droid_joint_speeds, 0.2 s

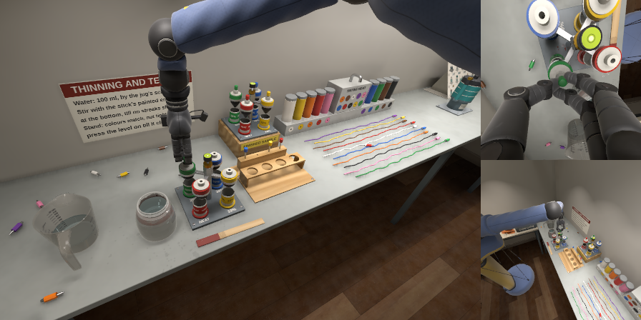R joints 104 35 -121 91 -67 13 -5, 829 -269 191, -4 1 -100, -86 51 4, 0, tips 0 -13 175, 15 14 178, -15 -5 172. Torso joints 832. Base. Camera 280 45 695, 53 -57 -63, -69 -72 7

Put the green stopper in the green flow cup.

[0.00, 0.02, 0.00, 0.02, 0.01, -0.01, 0.00, 1.00, 0.000, 0.000, 0.000, 0.000, 0.000, 0.000, 0.000, 0.000, 0.000, 0.000, 0.000, 0.000, 0.00]
